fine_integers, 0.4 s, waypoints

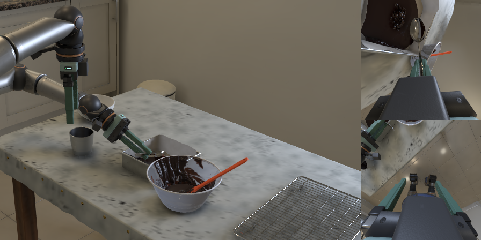R 407 54 1081, 0 0 -100, 0 -100 0, 80. L 597 248 858, 76 -44 -48, 57 8 82, 8. Camera 559 -1160 1628, 9 90 -42, 100 -7 5
40723,5399,108064,-31412,-7,4,8000,59658,24779,85797,16010,13572,4086,785

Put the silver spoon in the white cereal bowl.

40711,5390,108069,-31411,0,9,8000,59659,25595,87830,16458,14314,3884,0
